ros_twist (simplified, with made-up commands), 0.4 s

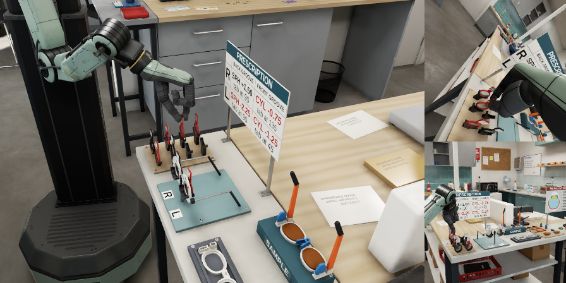R 432 414 1005, 24 16 -96, -8 99 15, 0, tips 20 47 148, 22 64 150, 8 53 78, -13 50 70. Base. Camera 1283 338 1518, -81 15 -57, 17 99 3

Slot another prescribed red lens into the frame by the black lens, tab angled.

twist: {linear: {x: 0.007, y: -0.009, z: 0.151}, angular: {x: 0.06, y: -0.29, z: 0.00}}
gripper: {position: 0.000}
thumb: {thumb_x: 0.000, thumb_y: 0.000, thumb_z: 0.000}
index: {index_x: 0.000, index_y: 0.000, index_z: 0.000}
middle: {middle_x: 0.000, middle_y: 0.000, middle_z: 0.000}
ring: {ring_x: 0.000, ring_y: 0.003, ring_z: -0.005}
cmd_vel: {linear: {x: 0.000, y: 0.000}, angular: {z: 0.000}}
